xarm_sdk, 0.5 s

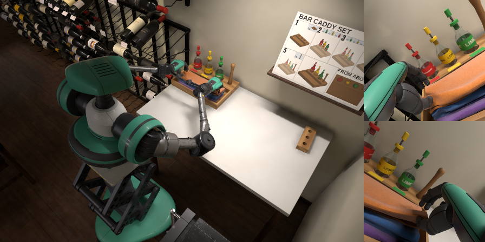R 712 -115 101, 47 1 -88, 88 -1 47, 23, tips 15 28 124, 23 66 125, 6 66 125, -10 41 65, -22 40 59. L 705 127 105, 47 0 -88, -88 -1 -47, 23, tips 15 -28 124, 24 -66 125, 7 -66 125, -10 -40 66, -22 -39 59. Base. Camera -304 -698 1169, 49 41 -77, 63 -77 -1
right.set_servo_cartesian([711.6, -114.7, 100.9, 151.9, -0.7, 89.6])
right.set_gripper_position(201)
right.move_thumb(15.1, 27.9, 124.4)
right.move_index(23.4, 65.6, 125.2)
right.move_middle(6.1, 65.7, 125.1)
right.move_ring(-9.7, 40.9, 65.1)
right.move_little(-21.6, 39.6, 59.3)
left.set_servo_cartesian([704.9, 126.6, 105.4, -151.7, -0.2, -89.5])
left.set_gripper_position(201)
left.move_thumb(15.2, -27.8, 124.1)
left.move_index(23.6, -65.5, 125.4)
left.move_middle(6.5, -65.5, 125.3)
left.move_ring(-10.0, -40.3, 66.0)
left.move_little(-21.7, -39.2, 59.1)
base.move(0.0, 0.0, 0.0)

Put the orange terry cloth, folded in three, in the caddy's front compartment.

right.set_servo_cartesian([689.6, -120.7, 132.1, 151.9, -0.7, 89.6])
right.move_thumb(15.4, 27.8, 124.3)
right.move_index(23.6, 65.9, 125.4)
right.move_middle(6.1, 65.7, 125.0)
right.move_ring(-9.7, 39.9, 65.8)
right.move_little(-21.2, 39.8, 58.6)
left.set_servo_cartesian([683.3, 123.0, 137.6, -151.7, -0.2, -89.6])
left.set_gripper_position(200)
left.move_thumb(15.2, -28.0, 124.1)
left.move_index(23.5, -65.4, 125.4)
left.move_middle(6.6, -65.7, 125.2)
left.move_ring(-10.0, -40.4, 65.7)
left.move_little(-21.5, -39.2, 59.1)
base.move(-0.1, 0.0, 0.0)
